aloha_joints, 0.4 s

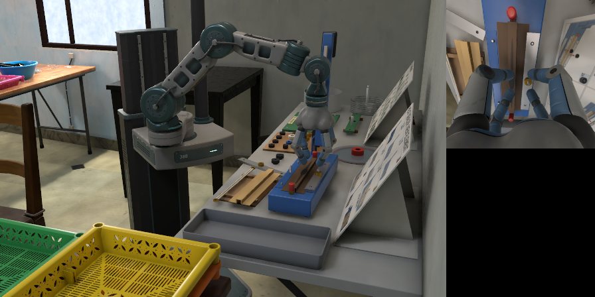R joints 31 -78 37 76 -1 68 51, 513 257 113, -1 -1 -100, 100 -5 -1, 44, tips 0 -31 157, 32 0 158, 0 31 158, -31 0 158. Torso joints 533. Base. Camera 1571 -578 613, -84 43 -33, 46 89 -2
[0.535, -1.364, 0.643, 1.324, -0.009, 1.187, 0.883, 0.27, 0.000, -0.031, 0.157, 0.032, 0.000, 0.158, 0.000, 0.031, 0.158, -0.031, 0.000, 0.158, 0.533, 0.000, 0.000, 0.000]

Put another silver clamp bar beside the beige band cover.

[0.510, -1.304, 0.734, 1.298, -0.008, 1.110, 0.899, 0.27, 0.000, -0.031, 0.157, 0.032, 0.000, 0.158, 0.000, 0.032, 0.158, -0.032, 0.000, 0.158, 0.533, 0.000, 0.000, 0.000]
